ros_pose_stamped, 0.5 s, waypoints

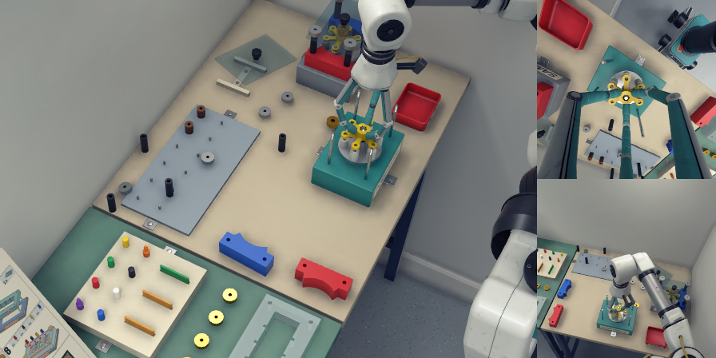R 436 -301 113, 0 1 -100, -10 99 1, 21, tips 0 -17 198, 13 8 198, -15 8 199. Base. Camera 48 793 1439, 29 -53 -80, -85 -52 4
pose: {position: {x: 0.4361, y: -0.3006, z: 0.1134}, orientation: {x: 0.051, y: -0.999, z: -0.004, w: 0.000}}
gripper: {position: 0.0207}
thumb: {thumb_x: 0.0000, thumb_y: -0.0171, thumb_z: 0.1981}
index: {index_x: 0.0133, index_y: 0.0082, index_z: 0.1983}
middle: {middle_x: -0.0153, middle_y: 0.0085, middle_z: 0.1988}
base: {forward: 0.0000, left: 0.0000, turn_left: 0.000}

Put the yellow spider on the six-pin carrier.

pose: {position: {x: 0.4360, y: -0.3009, z: 0.1032}, orientation: {x: 0.051, y: -0.999, z: -0.004, w: 0.000}}
gripper: {position: 0.0062}
thumb: {thumb_x: 0.0000, thumb_y: -0.0050, thumb_z: 0.1943}
index: {index_x: -0.0033, index_y: -0.0014, index_z: 0.1917}
middle: {middle_x: 0.0015, middle_y: -0.0017, middle_z: 0.1916}
base: {forward: 0.0000, left: 0.0001, turn_left: 0.000}
